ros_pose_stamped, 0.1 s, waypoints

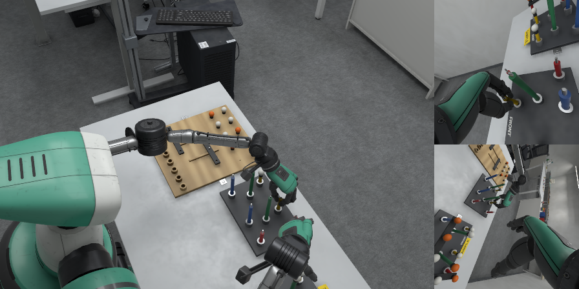R 540 -309 329, 46 -27 -84, 31 94 -13, 96, tips 15 -12 123, 21 106 124, 4 106 125, -13 107 122, -28 104 102. L 677 -48 73, -1 -3 -100, -50 87 -2, 3, tips 15 -36 124, 23 -54 125, 6 -55 125, -10 -43 56, -22 -42 51. Base. Camera 180 -571 1211, 29 56 -78, 89 -45 1
right_pose: {position: {x: 0.5402, y: -0.3091, z: 0.3287}, orientation: {x: 0.135, y: 0.951, z: -0.107, w: 0.258}}
right_gripper: {position: 0.0960}
right_thumb: {thumb_x: 0.0150, thumb_y: -0.0120, thumb_z: 0.1231}
right_index: {index_x: 0.0211, index_y: 0.1056, index_z: 0.1242}
right_middle: {middle_x: 0.0040, middle_y: 0.1063, middle_z: 0.1253}
right_ring: {ring_x: -0.0125, ring_y: 0.1067, ring_z: 0.1216}
right_little: {little_x: -0.0281, little_y: 0.1044, little_z: 0.1022}
left_pose: {position: {x: 0.6767, y: -0.0478, z: 0.0728}, orientation: {x: 0.258, y: -0.966, z: 0.013, w: 0.006}}
left_gripper: {position: 0.0030}
left_thumb: {thumb_x: 0.0151, thumb_y: -0.0365, thumb_z: 0.1237}
left_index: {index_x: 0.0232, index_y: -0.0539, index_z: 0.1249}
left_middle: {middle_x: 0.0064, middle_y: -0.0551, middle_z: 0.1249}
left_ring: {ring_x: -0.0101, ring_y: -0.0426, ring_z: 0.0556}
left_little: {little_x: -0.0219, little_y: -0.0418, little_z: 0.0506}
base: {forward: 0.0000, left: 0.0000, turn_left: 0.000}

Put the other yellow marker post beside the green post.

right_pose: {position: {x: 0.5399, y: -0.3085, z: 0.3281}, orientation: {x: 0.137, y: 0.951, z: -0.110, w: 0.255}}
left_pose: {position: {x: 0.6757, y: -0.0481, z: 0.0574}, orientation: {x: 0.258, y: -0.966, z: 0.001, w: 0.000}}
left_gripper: {position: 0.0000}
left_thumb: {thumb_x: 0.0154, thumb_y: -0.0455, thumb_z: 0.1207}
left_index: {index_x: 0.0228, index_y: -0.0494, index_z: 0.1234}
left_middle: {middle_x: 0.0061, middle_y: -0.0494, middle_z: 0.1221}
left_ring: {ring_x: -0.0105, ring_y: -0.0420, ring_z: 0.0560}
left_little: {little_x: -0.0215, little_y: -0.0418, little_z: 0.0506}
base: {forward: 0.0001, left: 0.0000, turn_left: -0.001}
